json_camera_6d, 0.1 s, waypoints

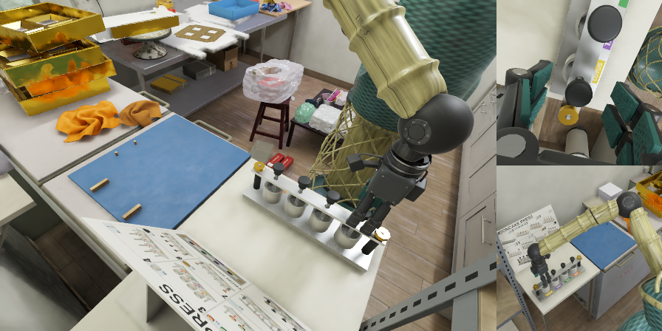R 253 99 514, -7 69 72, 57 -57 59, 70. Camera 567, 7 -69 -72
{"arm": {"position": [0.253, 0.099, 0.514], "rotation": [-0.816, -0.455, 0.356, 0.574, -0.567, 0.590], "gripper": 0.070}}

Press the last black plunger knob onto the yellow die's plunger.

{"arm": {"position": [0.259, 0.066, 0.484], "rotation": [-0.816, -0.454, 0.357, 0.574, -0.567, 0.591], "gripper": 0.070}}
